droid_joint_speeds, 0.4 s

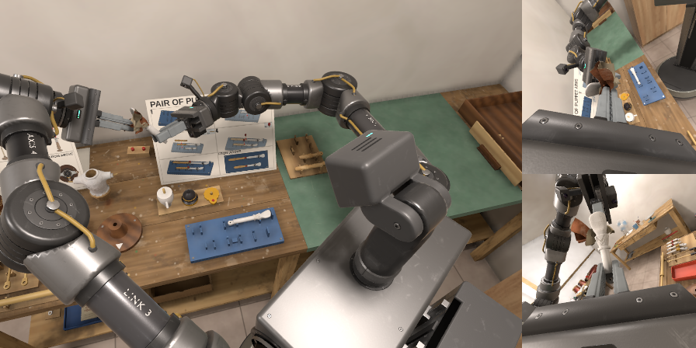R joints 82 34 -81 93 -4 30 -63, 589 13 425, 2 100 6, 84 2 -54, 14. L joints 117 11 -118 46 -44 89 1, 620 64 476, -35 -74 -57, -41 67 -62, 2. Torso joints 739. Base. Camera 49 292 1047, 38 -47 -80, -73 -68 5

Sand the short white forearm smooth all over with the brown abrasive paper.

[0.00, 0.00, 0.00, 0.00, 0.00, 0.00, 0.00, 1.00, 0.01, 0.01, 0.02, 0.03, -0.01, -0.01, 0.00, 1.00, 0.000, 0.000, 0.000, 0.000]
